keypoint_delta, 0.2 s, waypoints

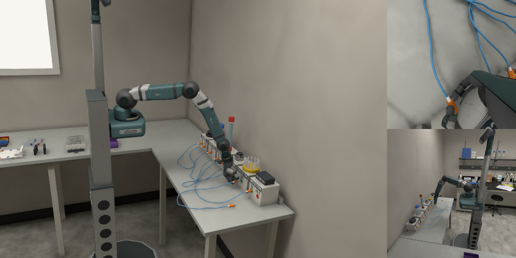R 282 853 1508, 63 61 -48, -26 75 61, 2, tips 16 34 106, 18 57 107, 6 45 62. Camera 897, 1 34 94, 100 -4 0

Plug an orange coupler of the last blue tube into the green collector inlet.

R501500501498503501501496495t501511495i503487491m500500500
